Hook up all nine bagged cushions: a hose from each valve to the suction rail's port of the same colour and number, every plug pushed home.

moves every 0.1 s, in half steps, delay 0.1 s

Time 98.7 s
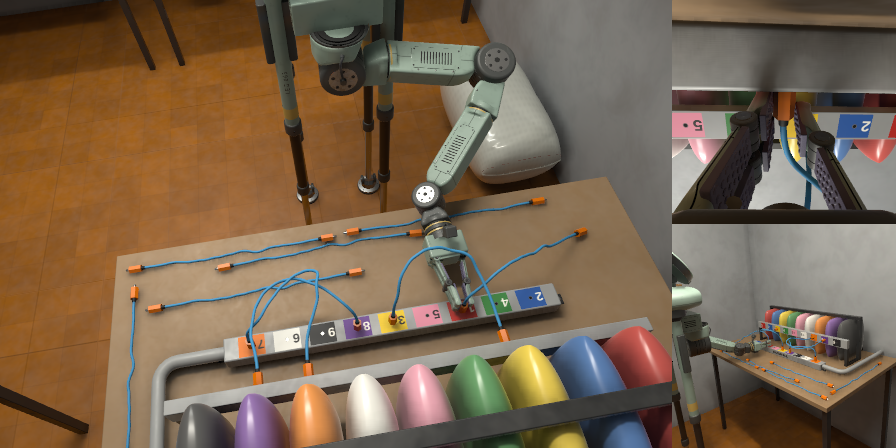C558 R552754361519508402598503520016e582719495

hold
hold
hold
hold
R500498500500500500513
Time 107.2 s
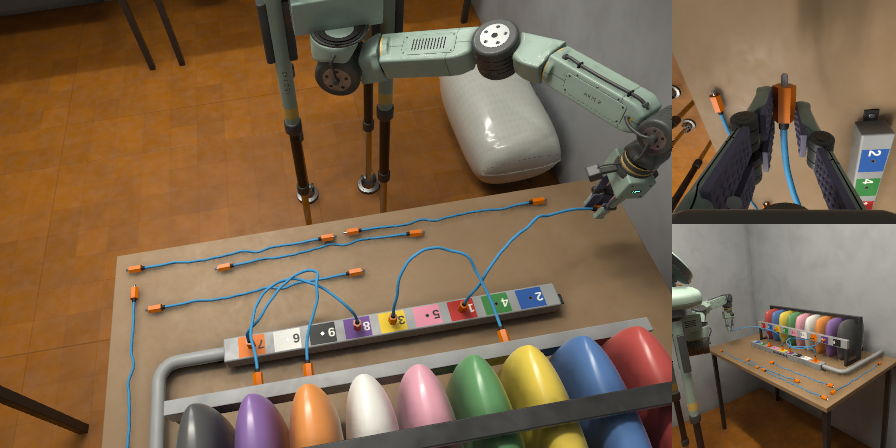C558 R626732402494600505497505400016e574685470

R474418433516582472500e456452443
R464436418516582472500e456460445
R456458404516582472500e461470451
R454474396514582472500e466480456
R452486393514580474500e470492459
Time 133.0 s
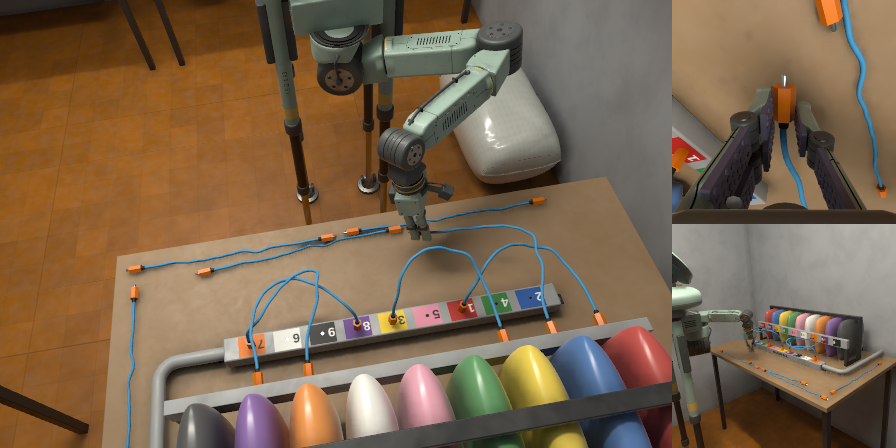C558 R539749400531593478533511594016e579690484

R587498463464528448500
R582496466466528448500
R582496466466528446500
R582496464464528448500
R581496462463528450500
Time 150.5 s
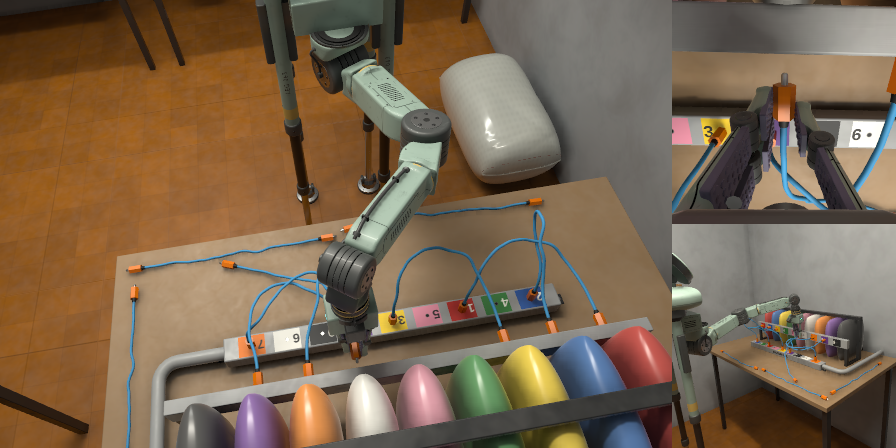C558 R496733331502599489402500483017e532692417

R504500490
R502500490500502500500
R502500490
R502500488500500500500
R502500488
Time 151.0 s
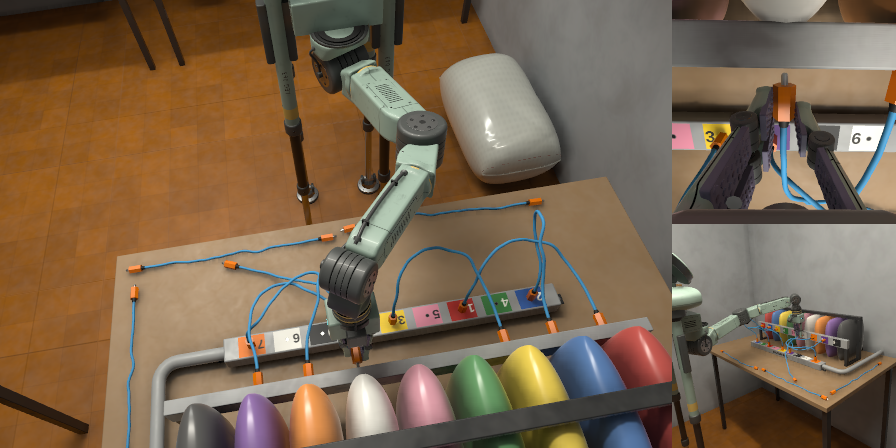C558 R496733328501599490401500483017e529693416

R502500488
R504500488
R502502484
R502502484
R503502482
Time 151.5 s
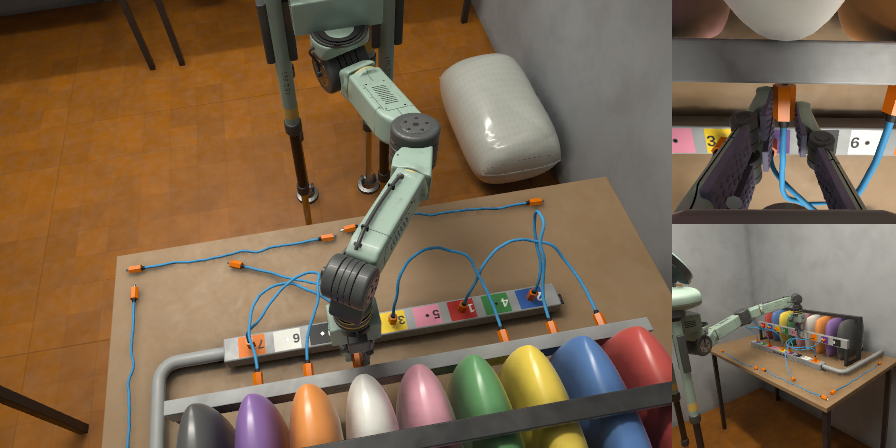C558 R497733326501600490401500483016e527693414

R503502482
R503502482
R502502486
R502502488
hold
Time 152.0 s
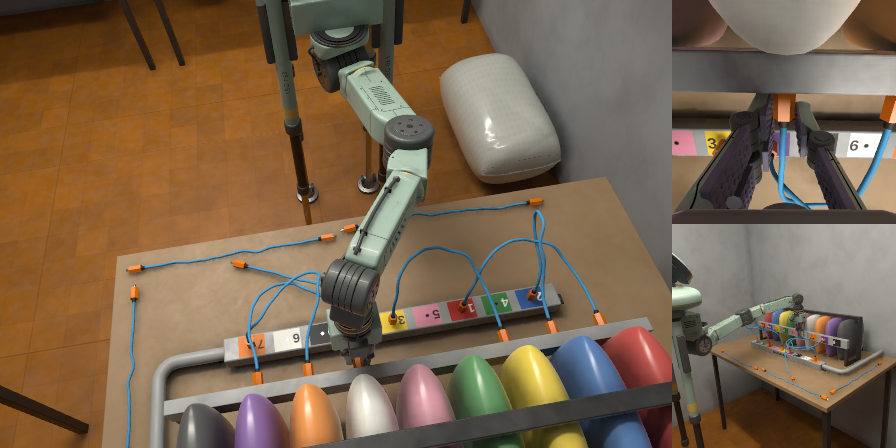C558 R497732325501600491401500483016e524693413

R501502492
R501502494
R500502498
R500502502
hold
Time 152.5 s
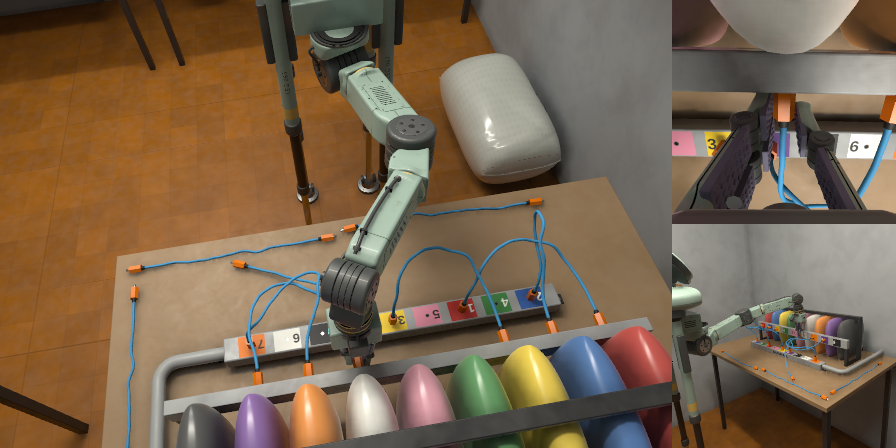C558 R497733325502599490401500483016e526693414

hold
hold
R500500502500500500513
hold
hold
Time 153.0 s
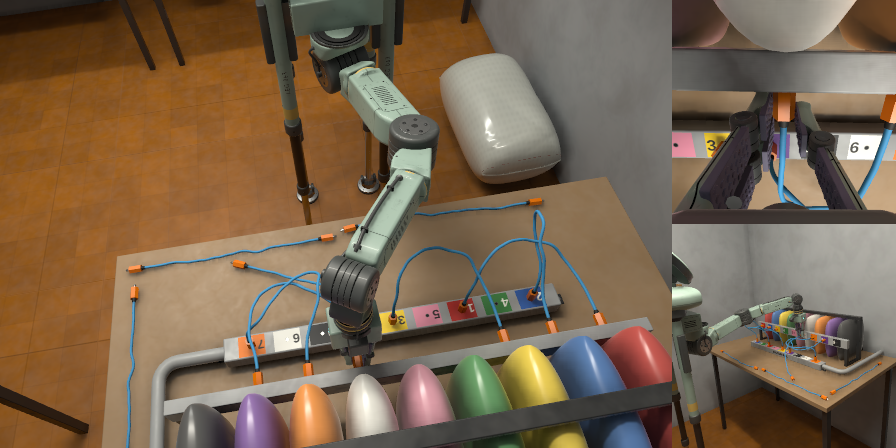C558 R497733325502599489401500483021e527693414

hold
hold
hold
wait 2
R500474502
R499444506498502500500e496464510
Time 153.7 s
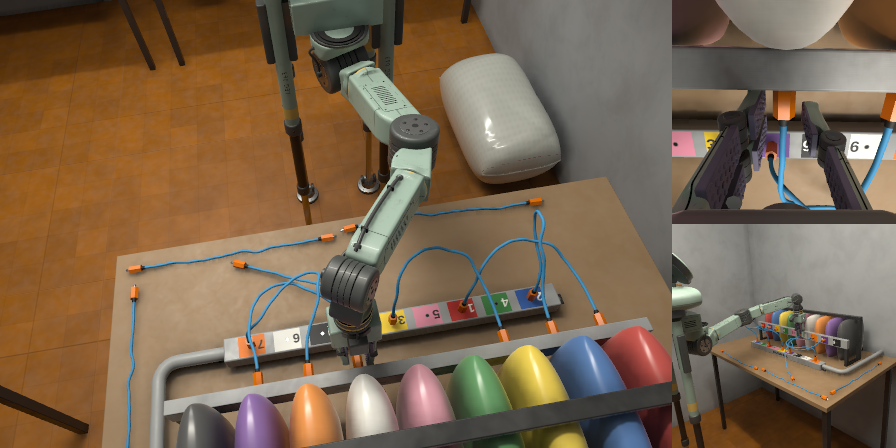C558 R497731325501599489401500483030e526692414

R498414514486514498500
R497400520473528494500
R481404533465538489500
R460424548464546486500
R439454565476552484500e550472544
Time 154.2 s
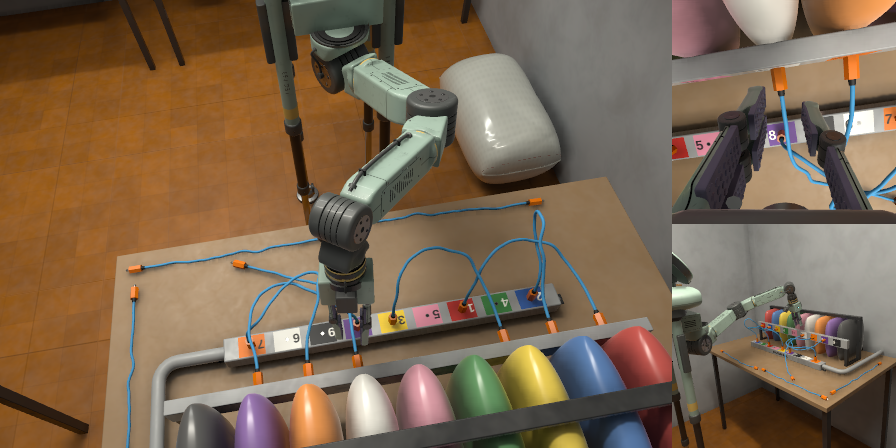C558 R494710331503595469400505505030e535683421

R427482576492556485500
R417496578503560482500
R415500578505562483500
R417502580505562481500e490492496
R416502582505564481500e485490494
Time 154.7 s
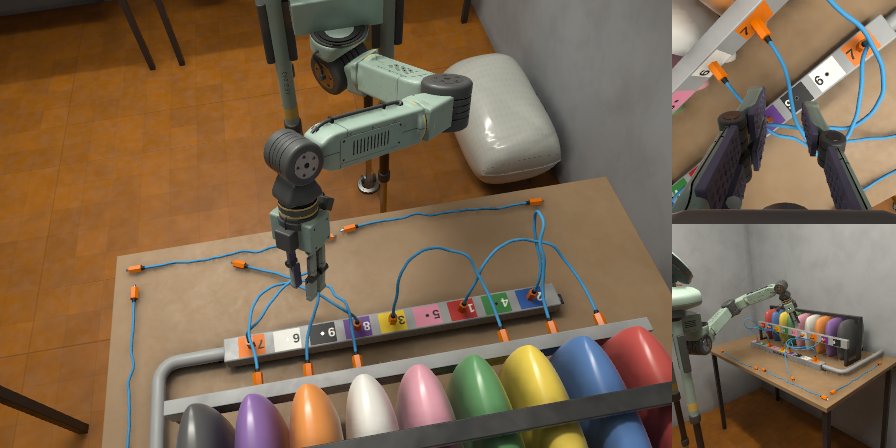C558 R471705354498593462422522559030e541678428

R412502581505566481500e478492488
R417502580507564481500e470494483
R414504582507566481500e465494480
R417510578509566483500e459498475
R426536573519566485500e459518467
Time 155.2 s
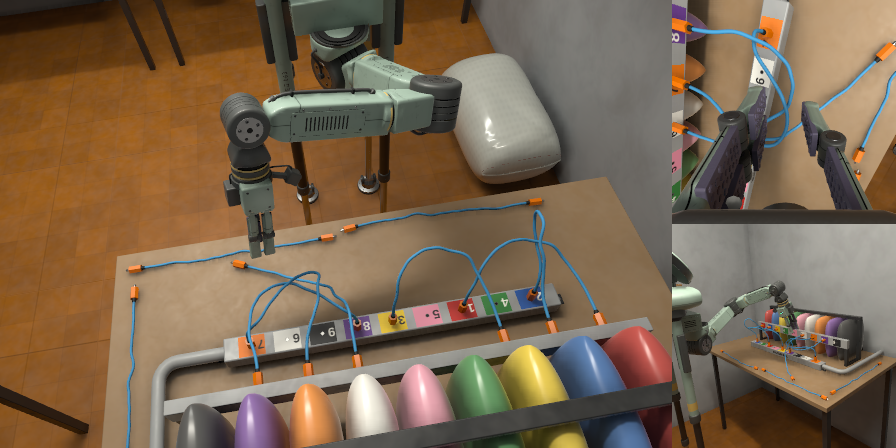C558 R451706374494595468469529590030e536676425

R435562565528564488500e459540461
R452584547537560496500e468562461
R466600537540558500500
R476610527528556500500
R478610523514554500500e489576478
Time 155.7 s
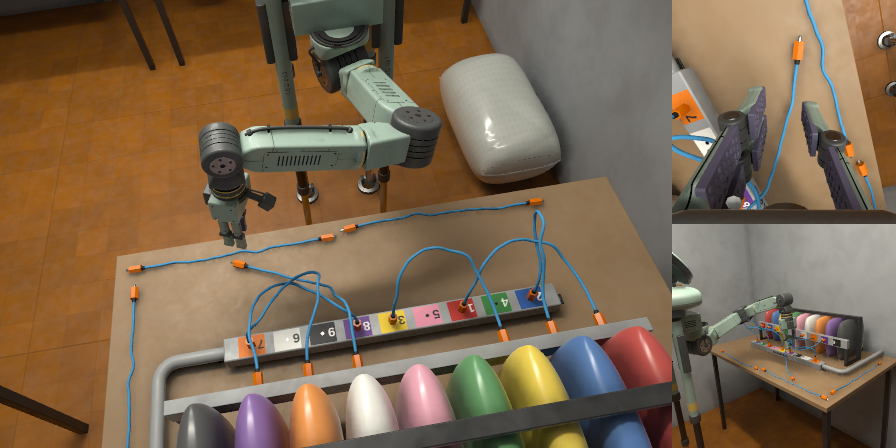C558 R437726388490600499525503597030e526688415

R478612523506548501500e490568484
R480606521500538500500e492562489
R485586516498522500500e495548493
R490560513e500528498
R495528505
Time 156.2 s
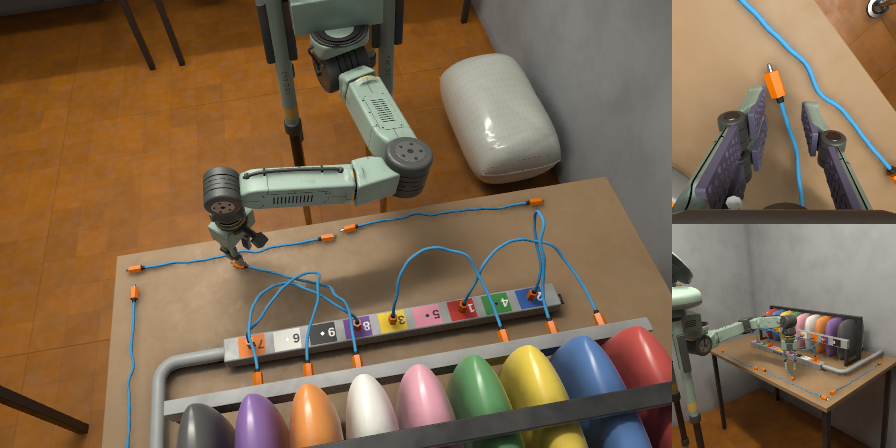C558 R432754393492599506556500583030e524707411

hold
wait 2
R500500500
hold
R498506498500490500500
R499512496500478498500
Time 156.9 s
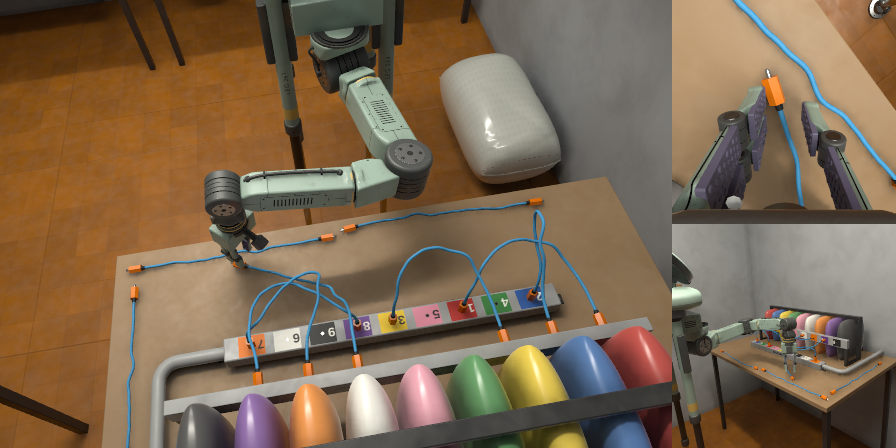C558 R432755393492599506556500583030e524707411

R497516495498470498500
R497520495499466496500
R499532496499472496500
R499542496498480498500e502510500
R500538498500488500500
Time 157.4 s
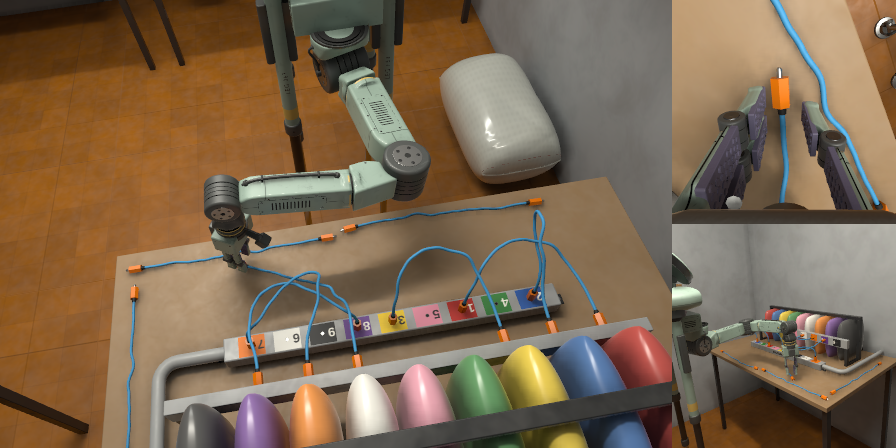C558 R431761392494600503532499595030e523709411

R500524500500496500500
R500512500
hold
R500500500
hold
R500500500500500500470
hold
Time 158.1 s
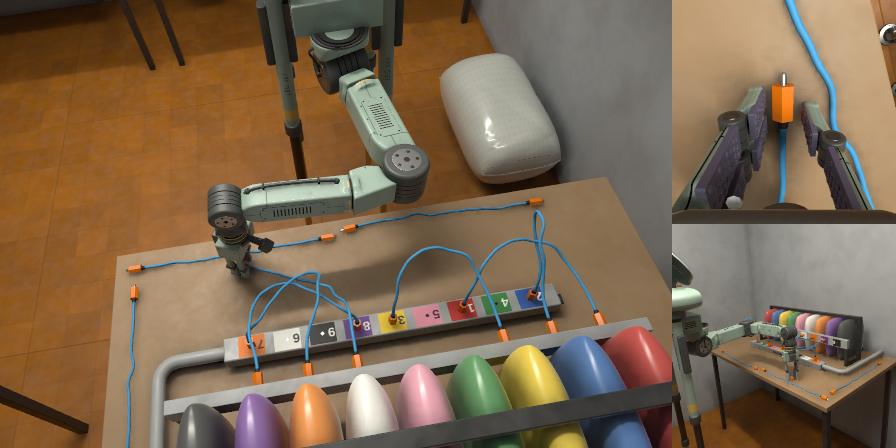C558 R431766392493600502529500596030e523711411

hold
hold
hold
hold
hold
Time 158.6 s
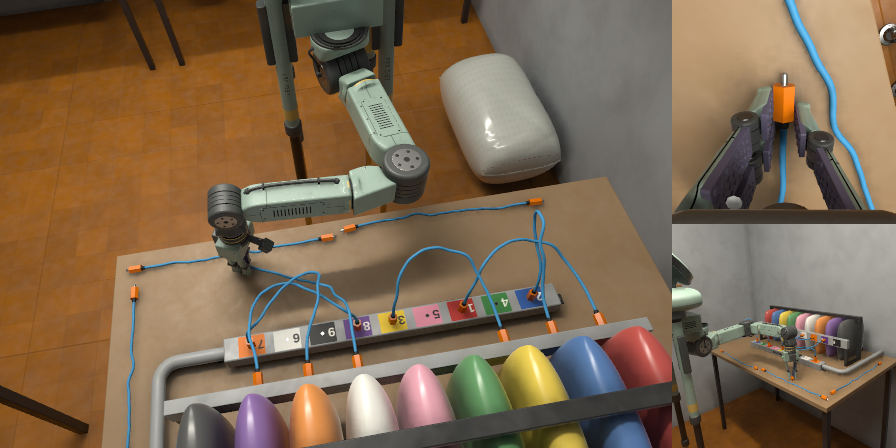C558 R431766392494600503529499596015e523711411

hold
hold
hold
R500474500498502500500
R505446497494504497500
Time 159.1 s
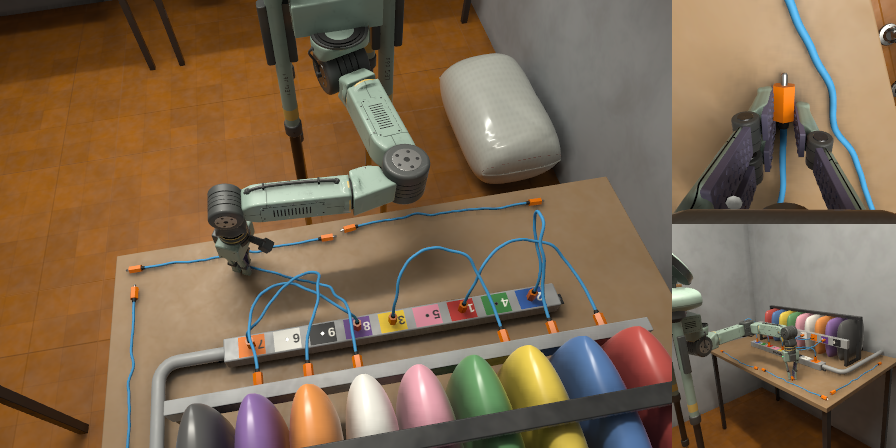C558 R431766392494600502529499596014e523710411

R516434488478516484500
R528436478462530472500e485420504
R539452472455536467500e494418511
R548468465453536466500e505430517
R551484461452536468500
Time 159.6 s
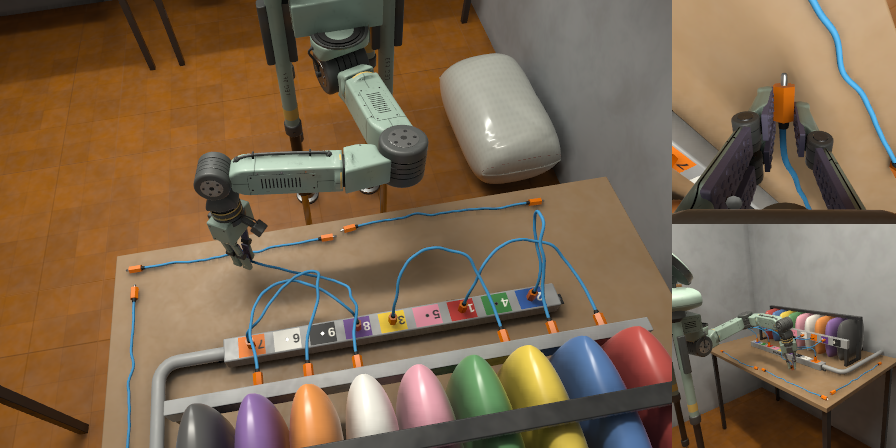C558 R438751387510596474551518584014e522692413

R549490461452536468500
R548494463453536466500
R546496465453536466500
R546498463453536466500e526482516
R544496462452536468500e532496515
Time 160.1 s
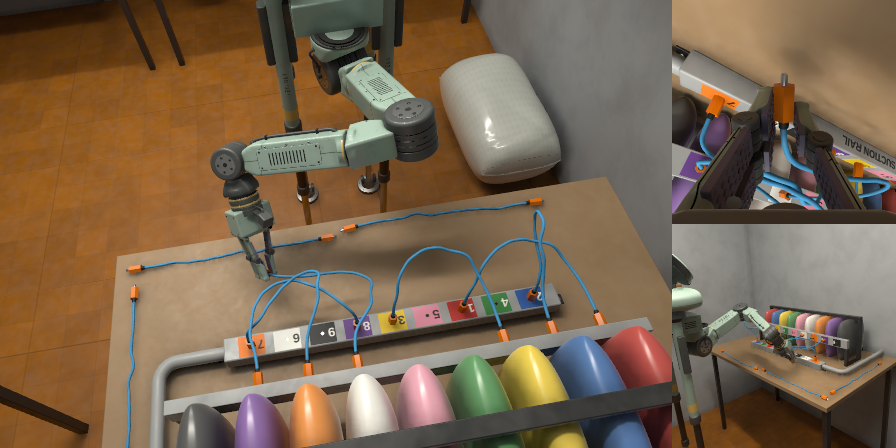C558 R451748376520569431582528551014e528683418

R543496458452538468500e538510516
R538498453452538468500e542520517
R527500443452536468500e541538510
R516500434452536468500e527528508
R505504418460530473500e512518502
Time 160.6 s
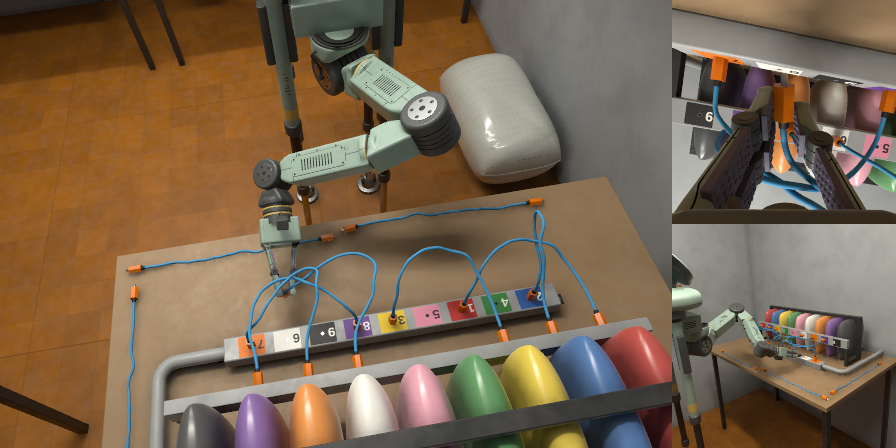C558 R460748365508533406598516514014e536687421

R496508410471524481500e512536498
R493508426485514490500e511538496
R499506453
R499502478
hold
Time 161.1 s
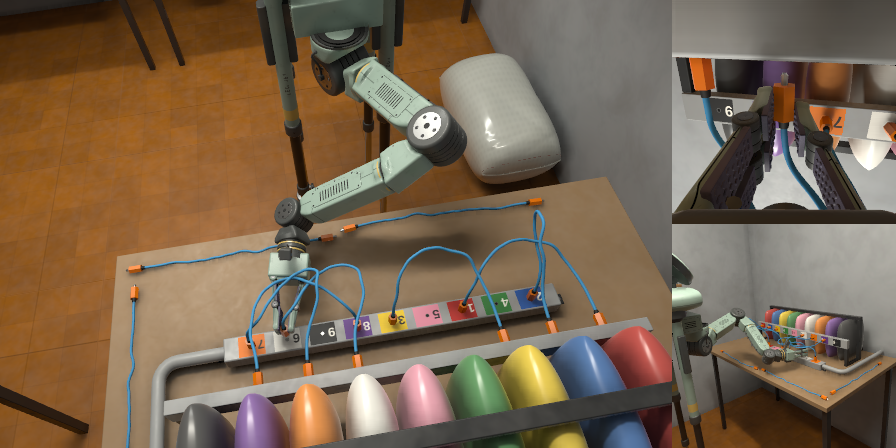C558 R460750347494511401600501495014e539694421

hold
hold
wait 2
R500504500
R502508500498500498500
R502510500
